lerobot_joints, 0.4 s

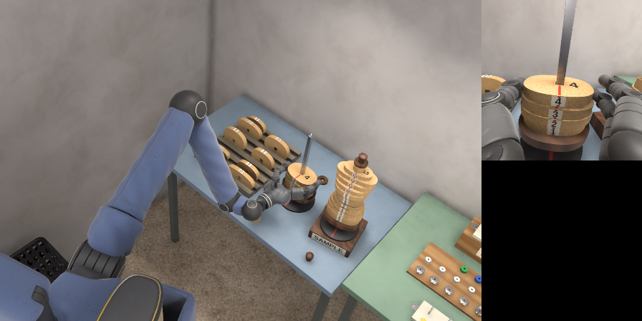R joints 14 111 -128 112 -72 -72 -1, -384 -976 148, -52 -85 1, -85 52 7, 125, tips 0 -76 177, 15 78 178, -15 65 180. Torso joints 475. Base. Camera -445 397 1645, 15 -67 -73, -96 -29 7
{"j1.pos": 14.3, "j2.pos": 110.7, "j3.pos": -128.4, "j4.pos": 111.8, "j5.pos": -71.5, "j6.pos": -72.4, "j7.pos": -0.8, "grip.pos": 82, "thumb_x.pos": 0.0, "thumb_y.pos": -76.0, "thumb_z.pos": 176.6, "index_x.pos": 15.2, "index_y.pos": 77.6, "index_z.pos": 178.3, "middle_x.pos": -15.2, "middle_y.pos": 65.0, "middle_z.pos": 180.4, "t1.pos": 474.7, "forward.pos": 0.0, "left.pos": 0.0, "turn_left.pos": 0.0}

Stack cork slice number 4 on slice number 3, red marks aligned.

{"j1.pos": 11.0, "j2.pos": 112.1, "j3.pos": -124.1, "j4.pos": 115.6, "j5.pos": -72.6, "j6.pos": -70.7, "j7.pos": 2.4, "grip.pos": 82, "thumb_x.pos": 0.0, "thumb_y.pos": -76.4, "thumb_z.pos": 176.7, "index_x.pos": 15.2, "index_y.pos": 77.9, "index_z.pos": 178.2, "middle_x.pos": -15.2, "middle_y.pos": 65.9, "middle_z.pos": 180.9, "t1.pos": 476.0, "forward.pos": 0.0, "left.pos": 0.0, "turn_left.pos": 0.0}
